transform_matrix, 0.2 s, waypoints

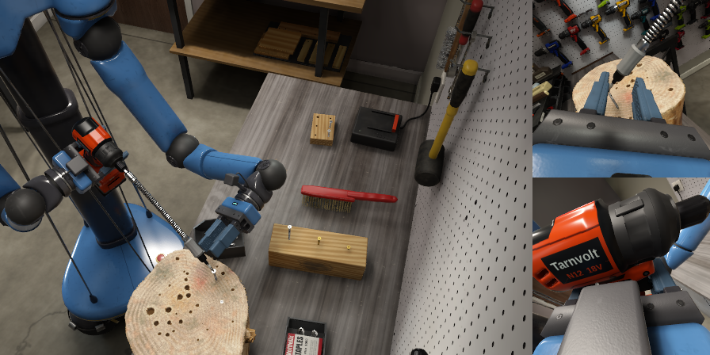R 349 160 408, -42 91 -1, 77 35 -54, 65. L 627 283 289, 46 -88 -13, -79 -34 -51, 36. Base. Camera 1134 203 1214, -55 24 -80, 42 91 -2
right matrix: 0.488 0.765 -0.420 0.349 0.231 0.351 0.908 0.160 0.842 -0.540 -0.006 0.408; gripper: 0.065
left matrix: -0.406 -0.787 0.465 0.627 -0.343 -0.340 -0.876 0.283 0.847 -0.515 -0.132 0.289; gripper: 0.036
base: 0.000 0.000 0.000

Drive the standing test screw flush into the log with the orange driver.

right matrix: 0.482 0.769 -0.420 0.348 0.234 0.349 0.907 0.160 0.844 -0.536 -0.012 0.411; gripper: 0.064
left matrix: -0.543 -0.735 0.406 0.620 -0.277 -0.300 -0.913 0.281 0.792 -0.609 -0.041 0.294
